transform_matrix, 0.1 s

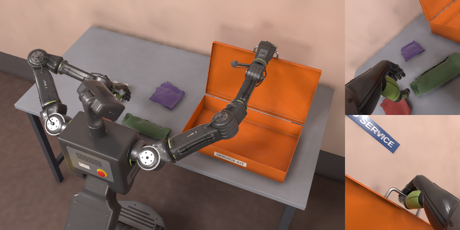R 737 -470 402, 81 -1 -58, 58 -3 81, 0, tips 14 45 123, 17 53 126, 5 48 123, -12 47 120, -27 58 109. L 379 107 161, 0 -7 -100, -99 11 0, 36, tips 15 -22 124, 21 -73 126, 4 -72 125, -13 -73 121, -27 -75 109. Base. Camera -754 -702 1562, 61 29 -74, 41 -91 -2
right matrix: 0.025 0.581 0.813 0.737 1.000 -0.026 -0.012 -0.470 0.015 0.813 -0.581 0.402; gripper: 0.000; thumb: 0.014 0.045 0.123; index: 0.017 0.053 0.126; middle: 0.005 0.048 0.123; ring: -0.012 0.047 0.120; little: -0.027 0.058 0.109
left matrix: -0.112 -0.994 -0.005 0.379 -0.992 0.112 -0.065 0.107 0.065 -0.003 -0.998 0.161; gripper: 0.036; thumb: 0.015 -0.022 0.124; index: 0.021 -0.073 0.126; middle: 0.004 -0.072 0.125; ring: -0.013 -0.073 0.121; little: -0.027 -0.075 0.109
base: 0.000 0.000 0.000

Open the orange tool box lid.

right matrix: 0.025 0.576 0.817 0.746 1.000 -0.023 -0.014 -0.471 0.010 0.817 -0.577 0.400; thumb: 0.019 0.072 0.109; index: 0.019 0.035 0.117; middle: 0.004 0.045 0.122; little: -0.027 0.057 0.109
left matrix: -0.113 -0.994 -0.003 0.379 -0.991 0.113 -0.066 0.107 0.066 -0.005 -0.998 0.161; thumb: 0.015 -0.021 0.125; index: 0.021 -0.072 0.125; little: -0.028 -0.075 0.110
